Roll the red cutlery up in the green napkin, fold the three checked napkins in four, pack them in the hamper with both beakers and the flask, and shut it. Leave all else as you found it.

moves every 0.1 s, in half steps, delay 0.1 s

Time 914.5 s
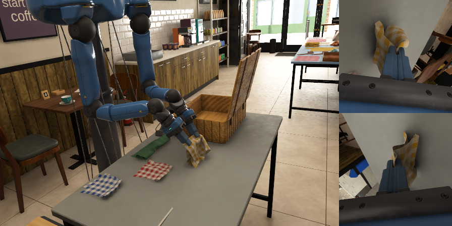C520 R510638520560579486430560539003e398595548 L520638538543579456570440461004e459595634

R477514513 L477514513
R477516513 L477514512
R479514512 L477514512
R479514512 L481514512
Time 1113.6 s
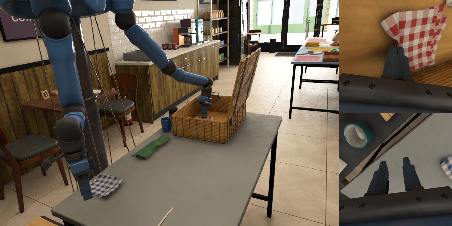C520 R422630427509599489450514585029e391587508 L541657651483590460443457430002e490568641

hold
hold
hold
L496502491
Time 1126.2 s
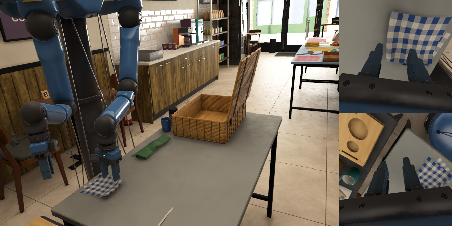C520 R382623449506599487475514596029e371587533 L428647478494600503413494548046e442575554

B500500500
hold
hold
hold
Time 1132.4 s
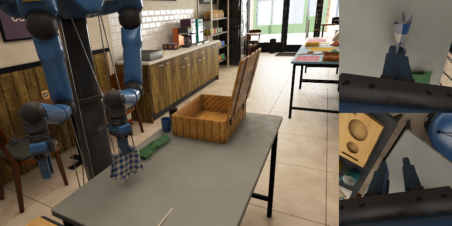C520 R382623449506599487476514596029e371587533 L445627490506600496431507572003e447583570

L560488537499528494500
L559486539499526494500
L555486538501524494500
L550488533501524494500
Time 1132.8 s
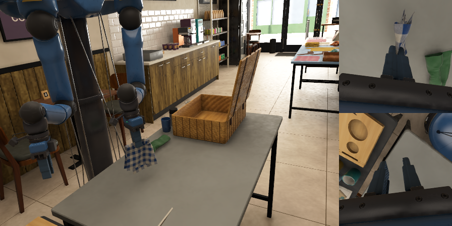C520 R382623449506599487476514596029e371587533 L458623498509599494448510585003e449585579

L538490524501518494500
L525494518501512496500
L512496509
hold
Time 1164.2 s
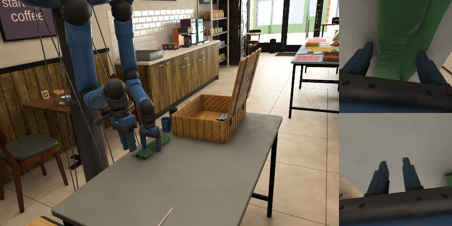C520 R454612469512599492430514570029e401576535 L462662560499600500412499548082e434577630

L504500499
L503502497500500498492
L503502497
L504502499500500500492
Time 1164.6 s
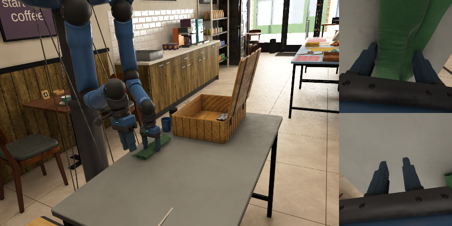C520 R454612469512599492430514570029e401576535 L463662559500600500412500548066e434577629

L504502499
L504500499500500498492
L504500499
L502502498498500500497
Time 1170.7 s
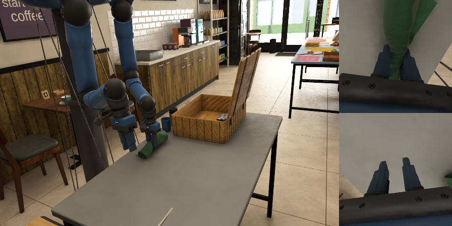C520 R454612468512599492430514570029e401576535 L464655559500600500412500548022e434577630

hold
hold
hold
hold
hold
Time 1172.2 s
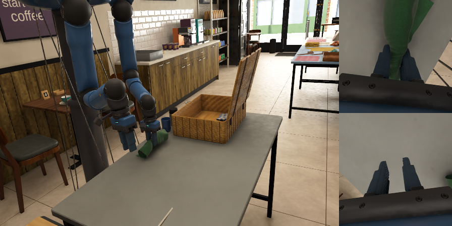C520 R454612468512599492430514570029e401576535 L464654559500600500412500548022e434577631

hold
hold
hold
hold
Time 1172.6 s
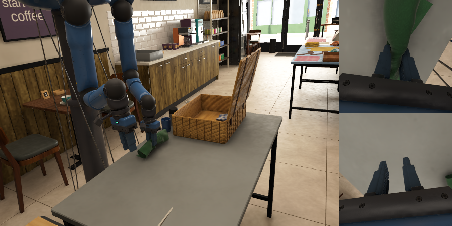C520 R454612468512599492430514570029e401576535 L464654559500600500412500548020e434577631

L500498500500500500492
hold
hold
hold
hold
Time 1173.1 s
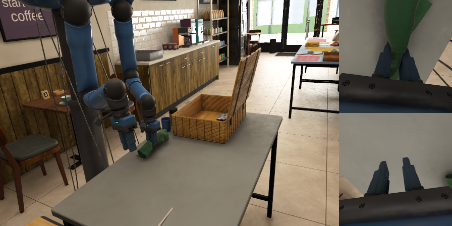C520 R454612468512599492430514570029e401576535 L464654559500600500412500548020e434577631

hold
hold
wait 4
L500492500
L502484498
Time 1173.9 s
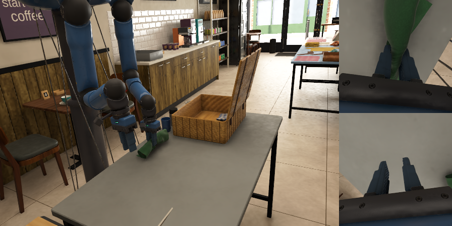C520 R454612468512599492430514570029e401576535 L464654559499600500412499548019e434577630

L502478498
L502478498
L502478498
L502478498
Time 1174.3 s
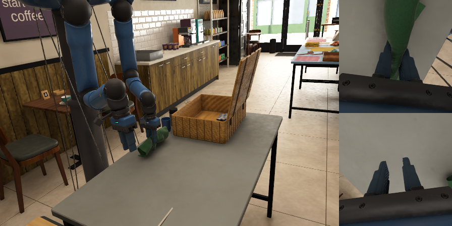C520 R454612469512599492430514570029e401576535 L464649558499600500412500548019e434577631

L502478498
L502480498
L502478498
L503478497
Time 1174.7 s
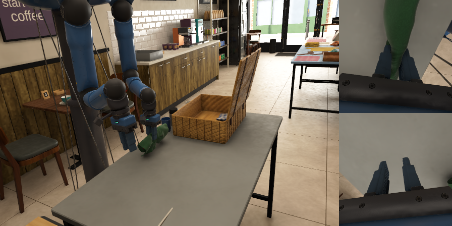C520 R454612468512599492430514570029e401576535 L465644558499600500412499548019e434577631

L501478496
L500478498
L502480498
L502484498
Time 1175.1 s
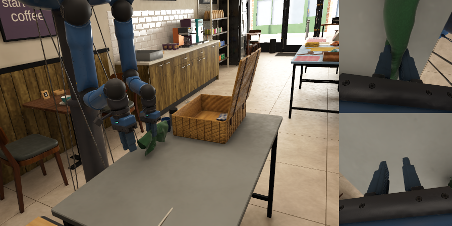C520 R454612468512599492430514570029e401576535 L465640557499600500412500548019e434577631

L500490498
L500496500
hold
hold
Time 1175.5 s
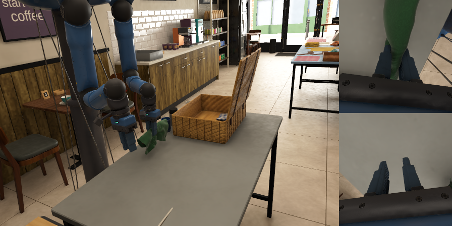C520 R454612468512599492430514570029e401576535 L465638557499600500412499548019e434577630

hold
hold
hold
hold
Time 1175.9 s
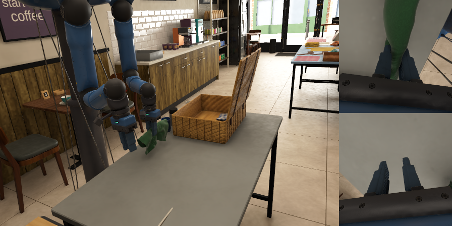C520 R454612468512599492430514570029e401576535 L465638557499600500412499548019e434577630

hold
hold
L504490499500502498500
L508480500500504498500
L511470498500506500500
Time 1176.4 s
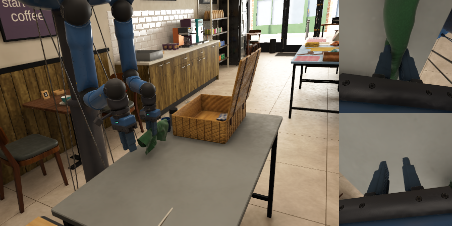C520 R454612469512599492430514570029e401576535 L466637557500600500413500549019e434577630

L513464497500508500500
L515462495500508500500
L515462495500508500500
L517464497500510500500
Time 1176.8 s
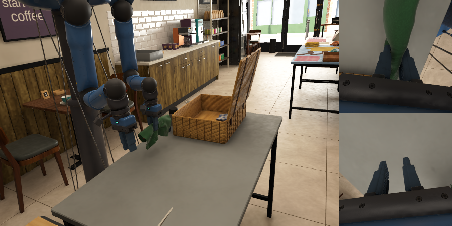C520 R454612469512599492430514570029e401576535 L469630557500600500415500553019e435577629

L520464500500514500500
L524466501500518500500
L528468504500522500500
L527472506500524498500
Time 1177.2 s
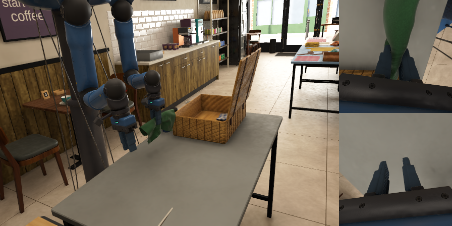C520 R454612468512599492430514570029e401576535 L473622556500600500421500562019e436576626

L527478508500524498500
L529484508500524500500
L529486508500524500500
L527488510500526500500
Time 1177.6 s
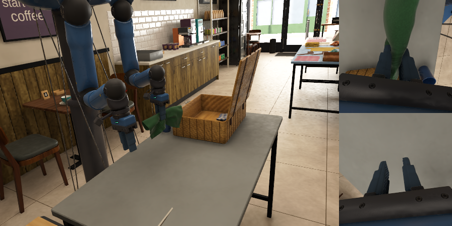C520 R454612468512599492430514570029e401576535 L480617558500600500434500575019e438576624

L527490510500526500500
L527490510500524500500
L526490512500524498500
L528490512500526498500
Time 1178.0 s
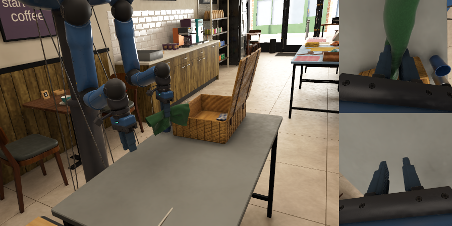C520 R454612468512599492430514570029e401576535 L486615560500600500450500587019e440576623

L528492512500526500500
L527492516500524500500
L529492518500524500500
L531494519500524500500
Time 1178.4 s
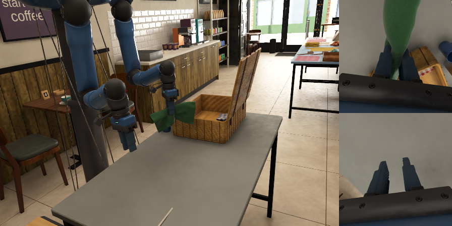C520 R454612468512599492430514570029e401576535 L492613563500600500468500595019e442576622

L530494521500524500500
L531494525500526500500
L533496527500526498500
L534498532500524498500
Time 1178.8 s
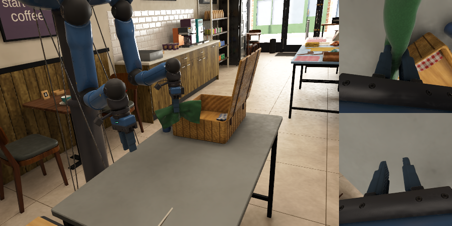C520 R454612468512599492430514570029e401576535 L500612569500600500490500599019e444576621

L536498534500524500500
L535498536500526500500
L535498536500526500500
L535500536500524500500
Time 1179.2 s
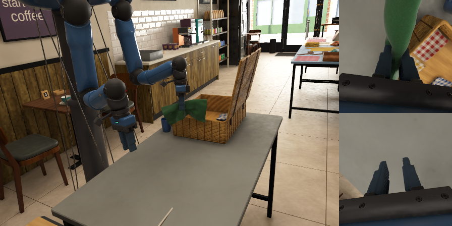C520 R454612468512599492430514570029e401576535 L507612575500600500506500600019e446575622

L536500534500524500500
L537498536500524498500
L537498538500522498500
L534498540500520500500
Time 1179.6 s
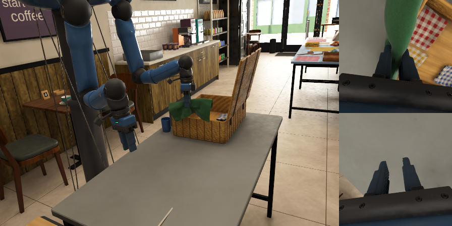C520 R454612468512599492430514570029e401576535 L515612583500600500525500597019e449575622

L534498540502518500500
L532498542502514500500
L532500543500510500500
L529500545500506498500
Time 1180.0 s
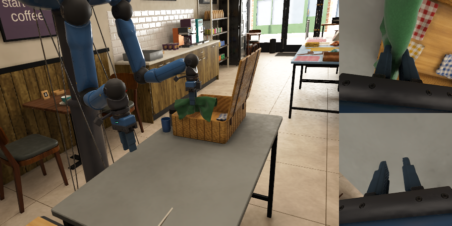C520 R454612469512599492430514570029e401576535 L524612593500600500539500592019e453574623

L527500545500504498500
L527498545500504500500
L527498545500504500500
L527500545500504500500
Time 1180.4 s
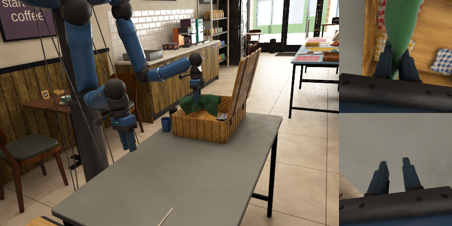C520 R454612469512599492430514570029e401576535 L529612602500600500542500591019e455574625

L527500545
L529498545500502500500
L529500547500504498500
L527500547
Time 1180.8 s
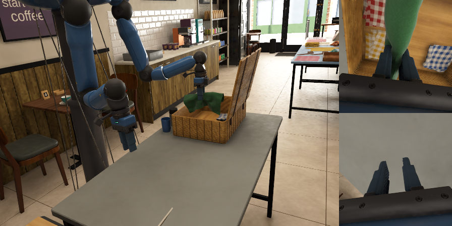C520 R454612469512599492430514570029e401576535 L536612612500600500544500590019e459573627

L527498545500502500500
L527498545500504500500
L527500545
L525502544502502500500
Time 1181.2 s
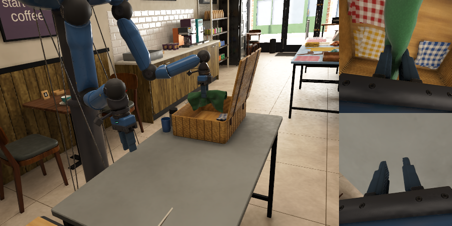C520 R454612469512599492430514570029e401576535 L542613622500600500546500589019e464571629

L524506542502504500500
L524510540
L521514537
L517518534
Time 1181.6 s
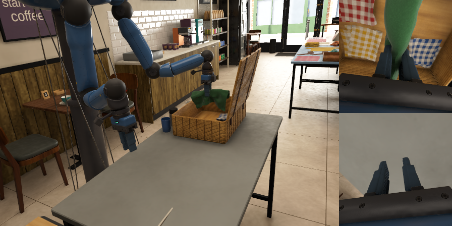C520 R454612469512599492430514570029e401576535 L548614632500600500548500588019e469570631

L518518530
L517518528
L513518525
L510514521
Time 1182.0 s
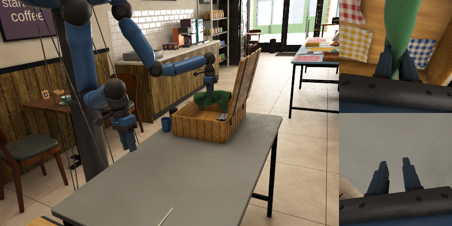C520 R454612469512599492430514570029e401576535 L552619639500600500548500588019e472568634

L507510514
L505504507
hold
hold
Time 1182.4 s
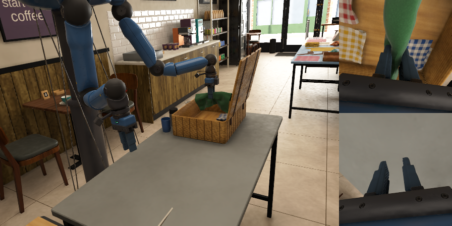C520 R454612469512599492430514570029e401576535 L554621642500600500548500588019e474567635

hold
hold
L500508500
L500518500
L500526500
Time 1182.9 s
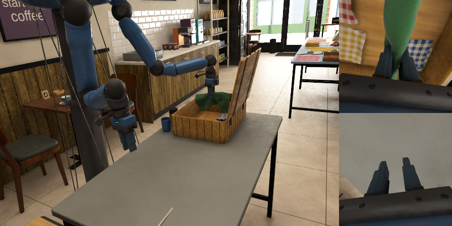C520 R454612469512599492430514570029e401576535 L554623642500600500548500588019e474567635

L500532500
L502536500
L502536500
L502536500
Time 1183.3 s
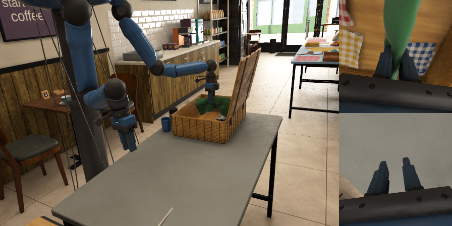C520 R454612469512599492430514570029e401576535 L554631642500600500548500588019e474567635

L500536500
L500536500
L498534498
L497528493
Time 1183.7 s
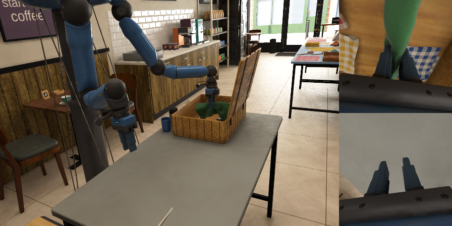C520 R454612469512599492430514570029e401576535 L554639642500600500548500588019e475566635

L494524489
L493520486
L491518486
L491516486
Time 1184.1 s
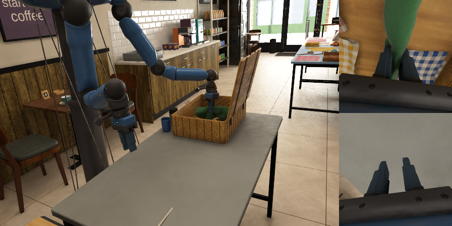C520 R454612469512599492430514570029e401576535 L553644640500600501548499588019e475566634

L491516486
L491514486
L493514484
L493514484
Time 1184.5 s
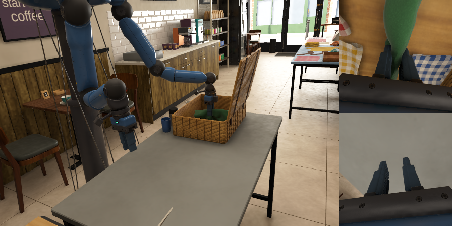C520 R454612469512599492430514570029e401576535 L551648637500600501548499588019e474567633

L493514486
L491516486
L491516486
L491514486
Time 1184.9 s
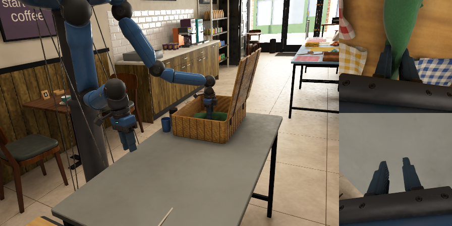C520 R454612469512599492430514570029e401576535 L549652633500600501548499588019e474567632

L493514486
L493516486
L493514486
L492512488
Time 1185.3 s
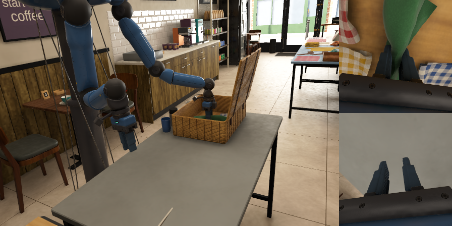C520 R454612469512599492430514570029e401576535 L548655630500600501548499588019e473568631

L494510491498500500500
L495510493
L495510493
L495508495
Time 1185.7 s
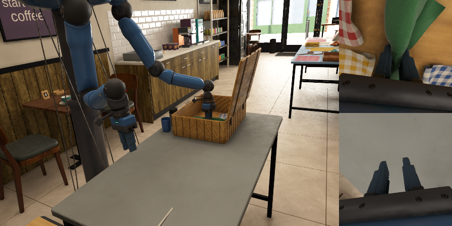C520 R454612468512599492430514570029e401576535 L547657628501600500548499588019e473568630

hold
hold
hold
L498506500500500502492
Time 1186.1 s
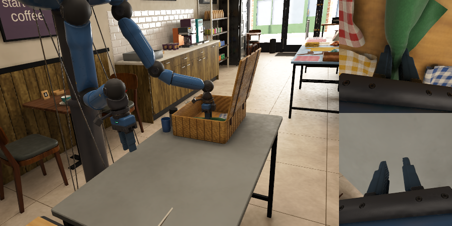C520 R454612469512599492430514570029e401576535 L546657628501600500548499588018e472568630

L498506500
hold
hold
hold
hold
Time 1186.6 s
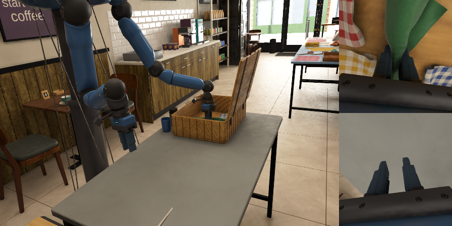C520 R454612469512599492430514570029e401576535 L546657628500600501548499588018e473568630

L498502500
L498502500500500500510
L500502502500500500503
L500502502498500502507
